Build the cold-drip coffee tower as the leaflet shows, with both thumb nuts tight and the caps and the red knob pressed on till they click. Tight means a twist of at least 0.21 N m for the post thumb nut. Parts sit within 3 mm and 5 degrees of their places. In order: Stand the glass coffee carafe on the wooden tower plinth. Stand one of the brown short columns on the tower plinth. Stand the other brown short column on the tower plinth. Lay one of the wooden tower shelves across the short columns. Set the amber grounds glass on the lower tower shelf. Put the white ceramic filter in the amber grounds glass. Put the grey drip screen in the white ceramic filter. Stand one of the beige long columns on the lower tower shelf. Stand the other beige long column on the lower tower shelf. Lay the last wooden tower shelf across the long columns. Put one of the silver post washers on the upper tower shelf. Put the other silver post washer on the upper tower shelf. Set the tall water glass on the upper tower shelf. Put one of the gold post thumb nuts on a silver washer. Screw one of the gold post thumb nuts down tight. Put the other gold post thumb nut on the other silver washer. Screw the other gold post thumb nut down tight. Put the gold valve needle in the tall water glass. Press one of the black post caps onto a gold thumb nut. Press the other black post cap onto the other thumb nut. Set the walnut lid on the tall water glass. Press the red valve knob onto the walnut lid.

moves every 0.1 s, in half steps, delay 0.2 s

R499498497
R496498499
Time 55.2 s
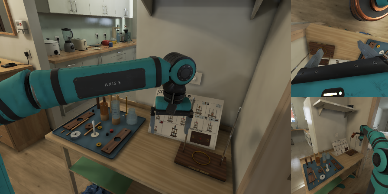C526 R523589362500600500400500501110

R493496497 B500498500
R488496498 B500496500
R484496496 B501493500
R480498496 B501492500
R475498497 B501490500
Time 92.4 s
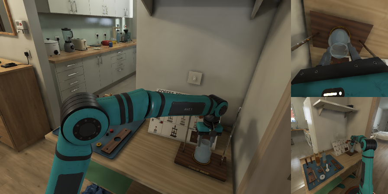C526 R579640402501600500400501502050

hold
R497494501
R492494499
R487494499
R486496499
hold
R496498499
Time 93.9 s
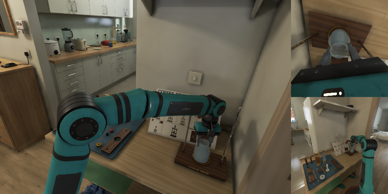C526 R578640402501600500400501502050

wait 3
R499494497
R501494496
R505494491501500503500
R508496490
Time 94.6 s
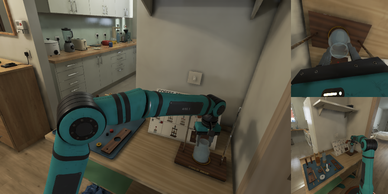C526 R578640402501600500400501502050

R509496488
R505496491
hold
R499498497
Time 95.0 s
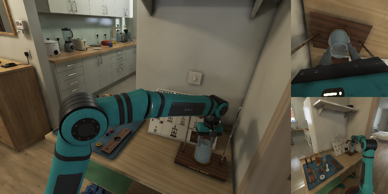C526 R580640400500600501400500502050

R498504499
R498508499
R498510499
R499496497
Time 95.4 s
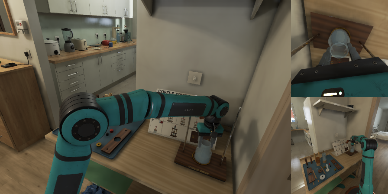C526 R580641400500600501400500502050

hold
hold
hold
hold
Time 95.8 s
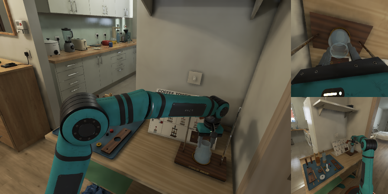C526 R580641400499600501400499502050

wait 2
R501496498
hold
R497496497
R493496497
R487496495
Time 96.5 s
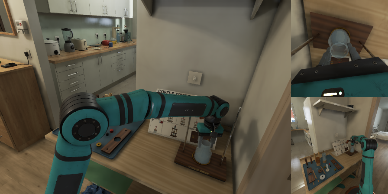C526 R580641400499600501400499502050

R486496497501500498500
R489496496
hold
R497500497
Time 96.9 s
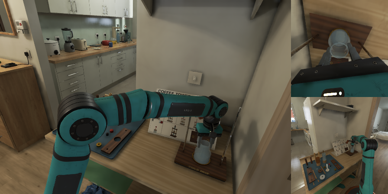C526 R578641400501600501400501502050

R496506499
R496510499
R499496497500500500500
R497496497
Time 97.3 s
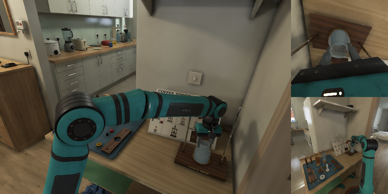C526 R578641400501600501400501501050

hold
hold
hold
hold
